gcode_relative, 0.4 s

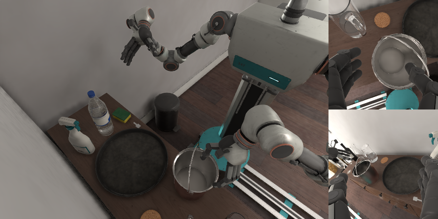R 482 -413 418, 74 59 -32, 48 -80 -36, 126, tips 0 -75 145, 23 74 147, 0 74 147, -23 74 147. L 632 92 288, 45 -18 -88, -37 -93 0, 79, tips 0 50 145, 23 -47 147, 0 -47 147, -23 -47 147. Camera 919 134 895, -47 -43 -77, -68 74 0

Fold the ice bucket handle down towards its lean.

T2 G91 G1 X15.0 Y-26.0 Z-27.4 A0.9 B0.4 C0.0 S79.5
